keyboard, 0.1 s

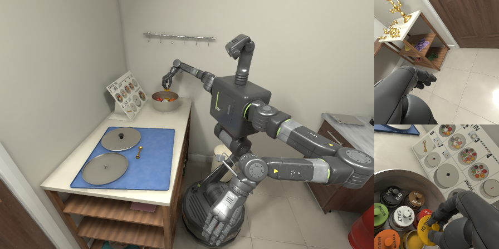R -148 594 1493, 0 100 -1, -90 -1 -44, 3, tips 14 38 124, 24 56 126, 5 57 125, -10 43 56, -22 42 51. L 127 579 310, 0 100 0, 72 0 70, 96, tips 15 12 123, 21 -106 124, 4 -106 125, -13 -107 122, -28 -104 102. Base. Camera 747, 3 55 84, 100 -5 0

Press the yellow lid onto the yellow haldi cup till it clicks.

R> f6 w2 e1 x3
